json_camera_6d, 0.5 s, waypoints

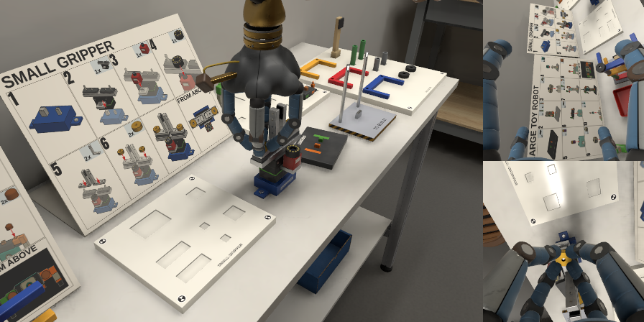R 35 -35 757, 1 82 57, 17 -57 81, 18, tips 0 -19 179, 19 -1 179, 1 19 178, -19 1 179. L -339 74 250, 10 -9 99, 96 26 -7, 195, tips 0 110 179, 110 0 179, 0 -110 179, -110 0 179. Camera 1387, -1 -81 -58
{"right": {"position": [0.035, -0.035, 0.757], "rotation": [-0.986, -0.086, 0.142, 0.166, -0.568, 0.806], "gripper": 0.018, "thumb": [0.000, -0.019, 0.179], "index": [0.019, -0.001, 0.179], "middle": [0.001, 0.019, 0.178], "ring": [-0.019, 0.001, 0.179]}, "left": {"position": [-0.339, 0.074, 0.250], "rotation": [0.255, -0.960, -0.112, 0.962, 0.263, -0.070], "gripper": 0.195, "thumb": [0.000, 0.110, 0.179], "index": [0.110, 0.000, 0.179], "middle": [0.000, -0.110, 0.179], "ring": [-0.110, 0.000, 0.179]}}

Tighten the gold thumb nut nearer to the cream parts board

{"right": {"position": [0.035, -0.037, 0.756], "rotation": [-0.985, -0.089, 0.146, 0.171, -0.570, 0.804], "gripper": 0.030, "thumb": [0.000, -0.026, 0.179], "index": [0.026, 0.000, 0.178], "middle": [0.002, 0.026, 0.178], "ring": [-0.026, 0.002, 0.178]}, "left": {"position": [-0.339, 0.074, 0.250], "rotation": [0.256, -0.960, -0.113, 0.962, 0.264, -0.069], "gripper": 0.195, "thumb": [0.000, 0.110, 0.179], "index": [0.110, 0.000, 0.179], "middle": [0.000, -0.110, 0.179], "ring": [-0.110, 0.000, 0.179]}}
